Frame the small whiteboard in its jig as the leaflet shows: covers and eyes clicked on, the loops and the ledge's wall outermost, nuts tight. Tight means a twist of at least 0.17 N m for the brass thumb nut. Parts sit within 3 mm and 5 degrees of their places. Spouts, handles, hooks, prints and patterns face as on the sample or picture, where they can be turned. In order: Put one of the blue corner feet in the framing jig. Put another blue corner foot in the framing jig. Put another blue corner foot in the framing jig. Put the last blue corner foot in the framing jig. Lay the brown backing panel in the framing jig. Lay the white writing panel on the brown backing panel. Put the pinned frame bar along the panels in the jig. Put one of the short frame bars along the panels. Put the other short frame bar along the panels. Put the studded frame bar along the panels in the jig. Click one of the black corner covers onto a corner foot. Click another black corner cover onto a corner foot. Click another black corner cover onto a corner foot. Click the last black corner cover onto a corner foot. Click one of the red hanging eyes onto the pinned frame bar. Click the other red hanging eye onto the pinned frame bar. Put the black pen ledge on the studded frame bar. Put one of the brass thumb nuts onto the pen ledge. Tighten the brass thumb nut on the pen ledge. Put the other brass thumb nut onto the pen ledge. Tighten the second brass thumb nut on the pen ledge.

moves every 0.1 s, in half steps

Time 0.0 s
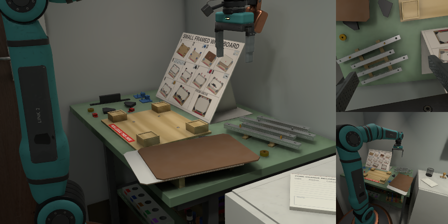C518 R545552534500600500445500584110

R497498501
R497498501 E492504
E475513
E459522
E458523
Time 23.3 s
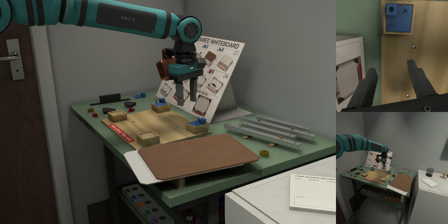C518 R511590556500600500426500432048

R434500640500450500500
R433502641500452500500
R433502642502452499500
R432502641503452500500
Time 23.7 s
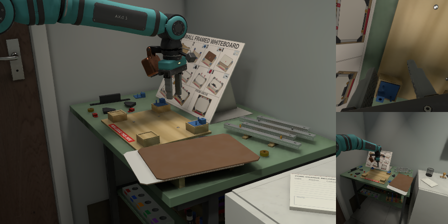C518 R500590580500600500449500414048

R433502640503450501500
R433502640501450502500
R434502641500450500500
R435502641500452500500
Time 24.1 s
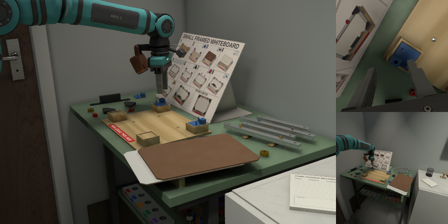C518 R490591602500600500473500404048

R435502640502452499500
R435502639502452501500
R433500640502450502500
R433504640500450500500
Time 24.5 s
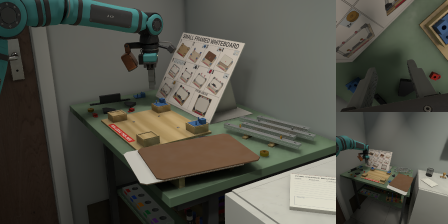C518 R480591624500600500499500400048

R434506639500452500500
R439514629500454500500
R446522612502458500500
R462530581502468500500
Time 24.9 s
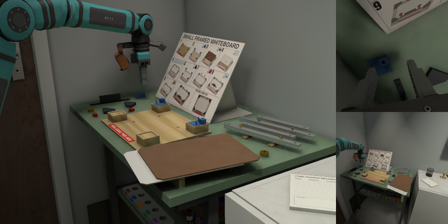C518 R471594643500600499523499403048

R475536550502478500500
R488526524502488500500
hold
hold
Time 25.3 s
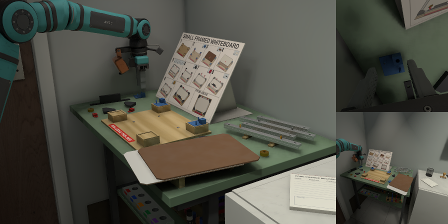C518 R469599648500600500530500405048

hold
R499498497
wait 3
R501496496
R502496494
hold
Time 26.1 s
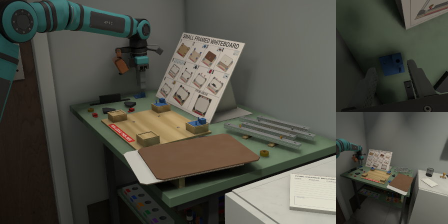C518 R469599648500600500530500405048

hold
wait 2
R499506496500498500500
R501518496
R501532496
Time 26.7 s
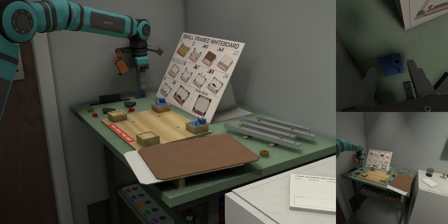C518 R469599648500600500531500405048

R501540498500498500500
R501538498
R499532497500498500500
R499520497
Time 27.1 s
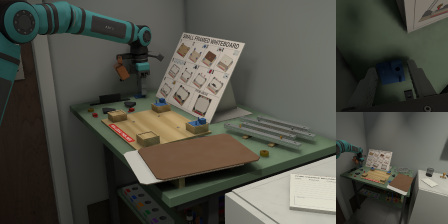C518 R470606648500600500531500405048

hold
hold
hold
hold
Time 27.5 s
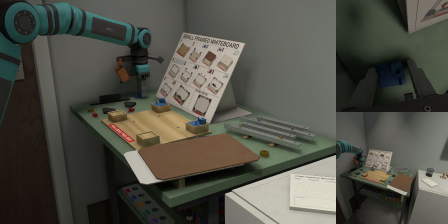C518 R469607648500600500532500405048

R501496498500500500460
R501496498500500500460
R499496497500500500465
hold
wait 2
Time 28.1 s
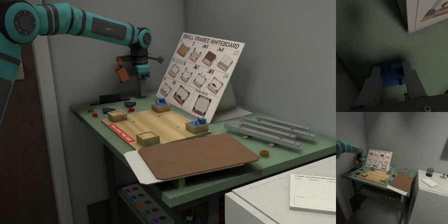C518 R469607648500600500532500405032

hold
R501480498
R502462494
R506446475
R510442451
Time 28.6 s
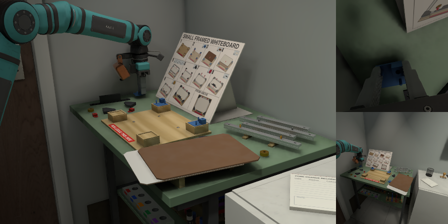C518 R470604647500600500532500405032

R516444415500504500500
R522448385500512500500
R523458362500524500500
R519466353500536500500
